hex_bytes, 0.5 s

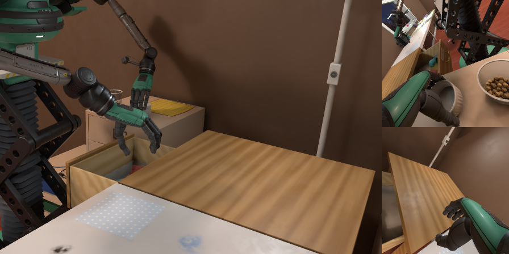R -105 389 933, 20 98 4, 96 -20 17, 49, tips 15 15 124, 21 79 125, 4 79 125, -13 80 122, -28 82 109. L -185 463 1542, 0 100 0, 18 0 98, 90, tips 15 5 125, 21 -101 126, 4 -99 126, -12 -97 122, -28 -96 107. Base. Camera 670, 2 33 94, 100 -7 0

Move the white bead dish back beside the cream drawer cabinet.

8008008008008008007B58008008008008008008008008008008008008008008008008008008008008000008048C77A880472378C7FF74A7B97FF7287C8801749797800800800
